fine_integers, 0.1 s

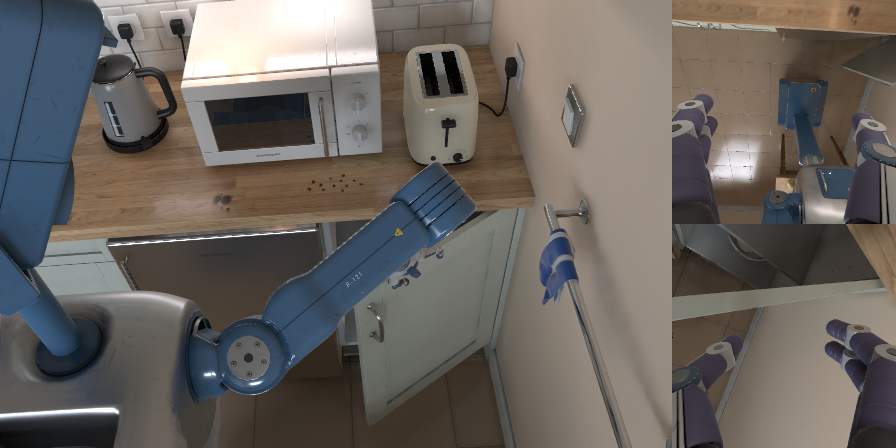R 501 -504 904, 42 -37 -83, 41 -74 54, 80, tips 0 -49 146, 12 48 146, -12 48 147. L 548 225 1438, 0 0 -100, 0 -100 0, 126, tips 0 75 145, 12 -74 147, -12 -74 147. Camera -340 -387 2070, 64 4 -76, -3 -100 -8
50133,-50351,90361,25042,7224,4332,7993,0,-4903,14575,1152,4762,14640,-1152,4839,14669,54767,22464,143826,31412,-1,-52,12610,0,7515,14544,1152,-7408,14653,-1152,-7408,14653

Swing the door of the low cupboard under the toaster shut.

50204,-50274,85666,24576,8562,4896,7935,0,-4883,14580,1152,4767,14640,-1152,4747,14670,54860,22474,143796,31416,-1,-30,12610,0,7514,14544,1151,-7408,14653,-1152,-7408,14653
